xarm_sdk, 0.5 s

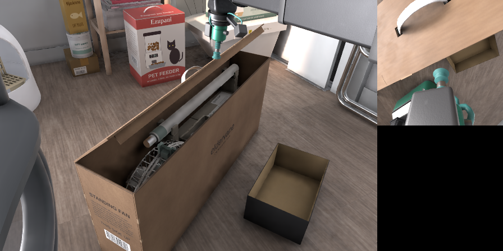R 698 508 508, 1 5 -100, 86 -50 -2, 40. Camera -74 332 839, 77 26 -59, 32 -95 0
arm.set_servo_cartesian([697.6, 507.7, 508.5, -179.1, -2.7, 59.7])
arm.set_gripper_position(850)

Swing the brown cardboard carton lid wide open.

arm.set_servo_cartesian([691.8, 482.0, 477.3, -168.9, -22.0, 49.3])
